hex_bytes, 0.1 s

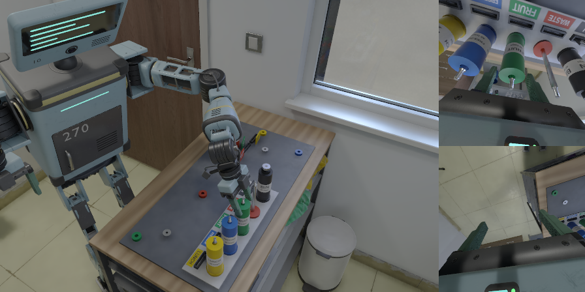R -505 667 577, 7 100 -6, 59 0 81, 110. L 79 873 756, 33 92 -19, 51 0 86, 62. Base. Camera 1025, 0 64 77, 100 0 0

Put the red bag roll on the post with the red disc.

8008008008008008000007B480B72E7EB8137AD646800800800
